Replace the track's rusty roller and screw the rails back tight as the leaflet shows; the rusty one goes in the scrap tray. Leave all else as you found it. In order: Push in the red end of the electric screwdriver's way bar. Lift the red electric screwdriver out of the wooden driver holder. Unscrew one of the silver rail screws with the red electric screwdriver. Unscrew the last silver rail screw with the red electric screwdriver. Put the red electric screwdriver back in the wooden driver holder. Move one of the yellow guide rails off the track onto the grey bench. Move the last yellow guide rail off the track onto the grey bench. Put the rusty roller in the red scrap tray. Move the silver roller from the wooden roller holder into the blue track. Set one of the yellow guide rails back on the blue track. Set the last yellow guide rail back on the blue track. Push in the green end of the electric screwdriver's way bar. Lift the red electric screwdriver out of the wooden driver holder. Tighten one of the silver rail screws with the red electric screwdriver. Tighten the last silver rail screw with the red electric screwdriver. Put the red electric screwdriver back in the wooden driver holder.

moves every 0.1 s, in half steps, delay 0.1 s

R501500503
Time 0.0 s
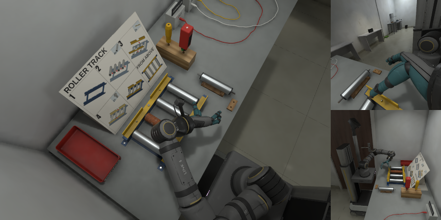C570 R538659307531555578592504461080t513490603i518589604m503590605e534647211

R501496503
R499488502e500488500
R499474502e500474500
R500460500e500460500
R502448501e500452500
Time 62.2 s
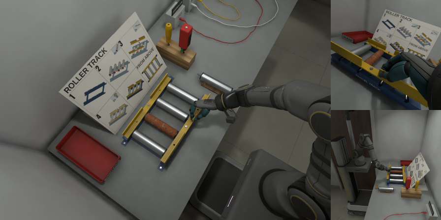C570 R530676304468587463414490549000t514534604i520546606m505543605e578573270

R531500482500494506500
R541502477501492509500
R547514473500490511500
R546528475500490511500
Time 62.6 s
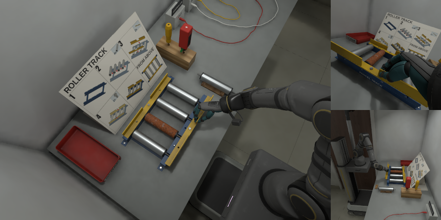C570 R534676301467587463413487547000t514534604i520546606m505543605e580573270

R532548483
R516562491
R503566497
R501560498
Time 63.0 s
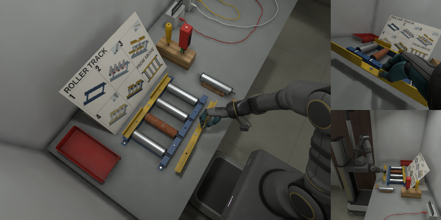C570 R540683297464585461411482543000t514534604i520546606m505543605e580578277

R500548500
R500536500
R499522502
R500512500
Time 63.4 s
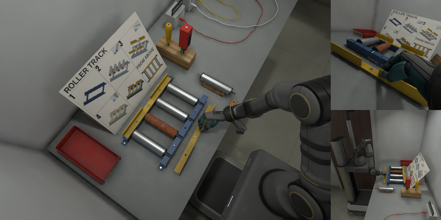C570 R540693297464585461411482543000t514534604i520546606m505543605e578585283

hold
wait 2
Rt502516493i498491496m499492495
Rt500499500i500499500m500499500
Ri500501500m500501500
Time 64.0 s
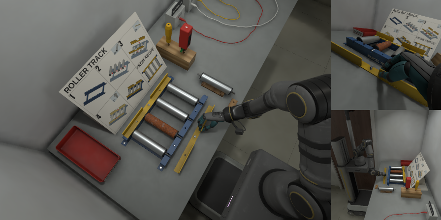C570 R540694297464585461411482543000t514534604i520546606m505544605e578586284

Rt500499500i500502500m500501500
Rt500499500i500502500m500502500
Rt500498500i500503500m500502500
Rt500491500i500508499m500510499
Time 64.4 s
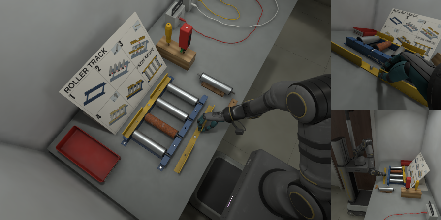C570 R540694297464585461411482543003t514532604i520549606m505546606e578586284

Rt499490500i500509499m500511499
Ri500506500m500509500
Rt499496500
hold
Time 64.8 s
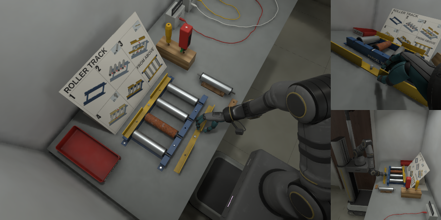C570 R540694297464585461411482543021t513523604i520557605m505556605e578586284

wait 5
R501496503
R502492505
R505484508
R510474513
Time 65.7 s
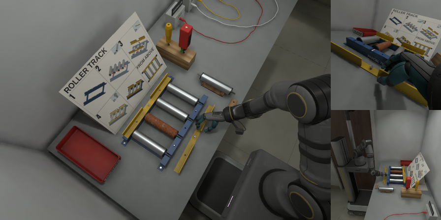C570 R540694298464585461411482543023t513521604i520557606m505557605e578586284

R509464514
R504452517
R492440521
R478422528
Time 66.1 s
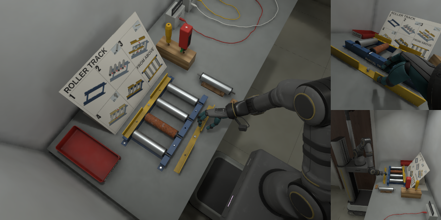C570 R542688300464585461411482543023t513521604i520557606m505557605e579582281

R455424538501500498500
R429440550504502495500
R409466559505504493500
R396484565505506491500
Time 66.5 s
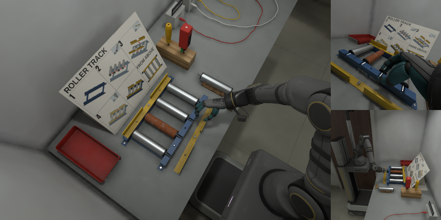C570 R534675307466586462411484543023t513521604i520557606m505557605e578576273

R391494565505506491500
R389500564507506492500
R388502564507506492500
R388502564507506492500
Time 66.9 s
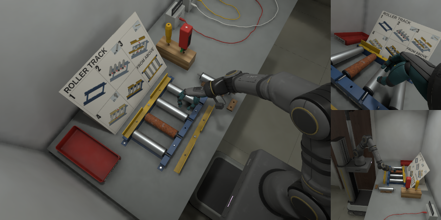C570 R518674317469589465412487545023t513521604i520557606m505557605e572579275

R392502563507506492500
R400502558507504494500
R414502550506504496500
R434502539506504496500
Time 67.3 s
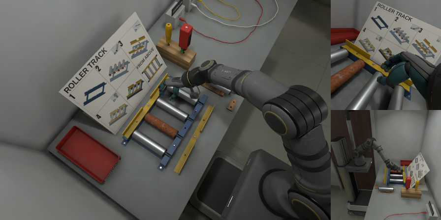C570 R499674328473591469412490547023t513521604i520557606m505557605e563588278

R452502529
R469502520
R480500514503502499500
R487500510
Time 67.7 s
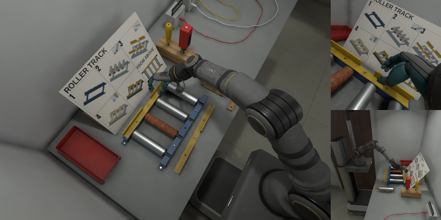C570 R490675334474592471413491548023t513521604i520557606m505557605e558595279

R492500505
hold
hold
hold
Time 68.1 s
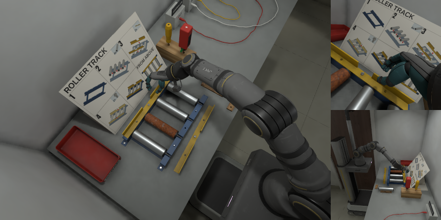C570 R488675335475593472413491548023t513521604i520557606m505557605e557596279

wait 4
R497518497t500502500i500498500m500499500
R492538493t500507499i500495499m500497499
R489550489t500502500i500498500m500499500
R490546487t500499500i500501500m500499500
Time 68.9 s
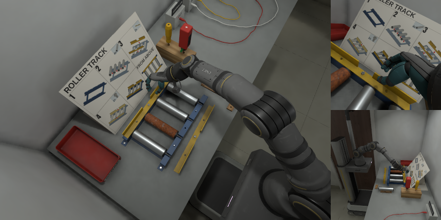C570 R487677335475593472413490548019t513524604i520555605m505556605e557597280

R493530491i500502500
hold
hold
R500500500
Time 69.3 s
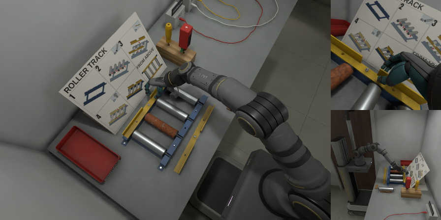C570 R486684333475593472413491548020t513523604i520555605m505556605e556601280

hold
Rt500502500i500498500m500498500
Rt500504500i500495500m500496500
Rt500504500m500496500
Rt500504500i500495500m500496500
Rt500503500i500495500m500496500
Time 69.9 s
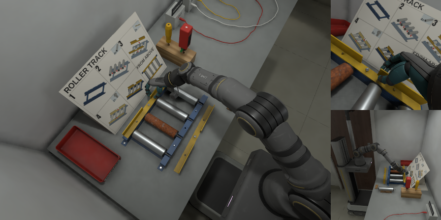C570 R486684333475593472413490548014t513526604i520552605m505552605e556601280

Rt500503500i500495500m500495500
Rt500503500i500495500m500495500
Rt500504500i500500499m500495500
Rt500504500i500501499m500495500
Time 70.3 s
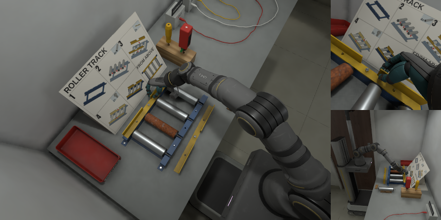C570 R486684333475593472413490548005t513529604i520548606m505547605e556601280

Rt500504501m500501500
Rt500504500m500501499
Rt500505498i499498499m499495498
Rt502516493i498491497m499488495
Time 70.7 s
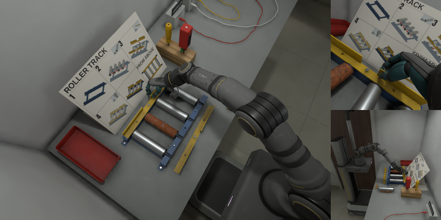C570 R486684333475593472413491548002t513533605i520549605m506547605e556601280

Rt503526485i497486494m498483491
Rt504529483i497485494m498482490
hold
Rt505528484
hold
hold
hold
Rt504528484
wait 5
R500496500
R500494500
R500490500
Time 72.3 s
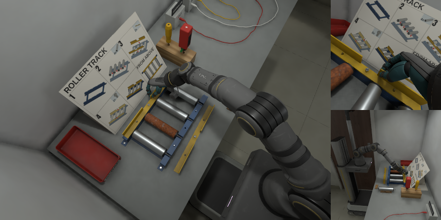C570 R486684333475593472413490548000t514535604i519546605m506544606e556601281

R501486498
R501482498
R499478497
R499478497497502501500
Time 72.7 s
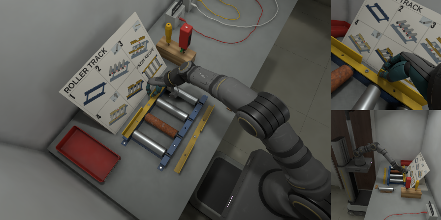C570 R486682333475593473413490548000t514535604i519546605m506544606e556600280

R499478497495500502500
R501480498492500505500
R502480501488500508500
R501484503486500509500
